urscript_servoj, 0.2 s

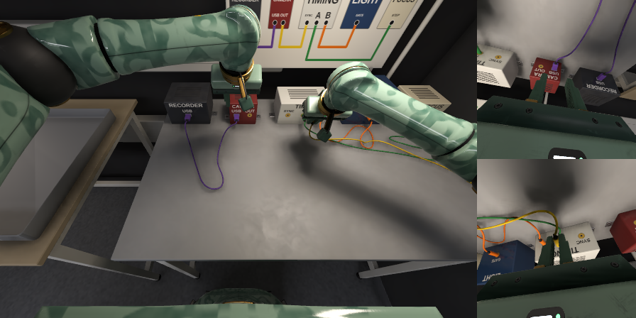R joints 75 44 -65 103 78 -101 88, 608 -235 91, 53 -5 -85, 8 100 -1, 10. L joints 108 10 -94 81 103 -98 103, 601 7 163, 43 1 -90, -1 100 1, 36. Torso joints 285. Base. Head 0 52. Camera 163 0 463, 61 0 -79, 0 -100 0
servoj([1.3068, 0.7603, -1.1374, 1.7950, 1.3549, -1.7608, 1.5443]) # right
rq_move(231) # right
servoj([1.8767, 0.1713, -1.6416, 1.4138, 1.8044, -1.7048, 1.8026]) # left
rq_move(172) # left
set_torso([0.285])
set_base([0.000, 0.000, 0.0000])
set_head([0.0013, 0.9092])

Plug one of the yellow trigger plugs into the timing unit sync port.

servoj([1.3094, 0.6970, -1.1313, 1.6914, 1.3276, -1.6899, 1.4095]) # right
rq_move(255) # right
servoj([1.8768, 0.1716, -1.6414, 1.4147, 1.8044, -1.7045, 1.8029]) # left
